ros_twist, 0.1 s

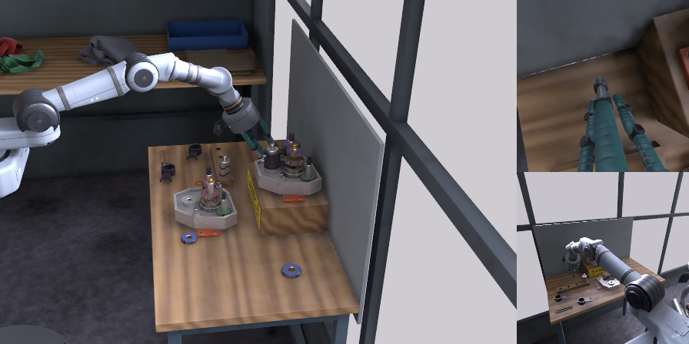R 862 142 50, 52 -1 -85, 40 -88 26, 39. Base. Camera 519 -1633 1020, 15 86 -49, 99 -16 2

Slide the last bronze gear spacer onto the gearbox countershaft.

twist: {linear: {x: 0.011, y: -0.004, z: -0.030}, angular: {x: 0.00, y: 0.00, z: 0.00}}
gripper: {position: 0.039}
cmd_vel: {linear: {x: 0.000, y: 0.000}, angular: {z: 0.00}}
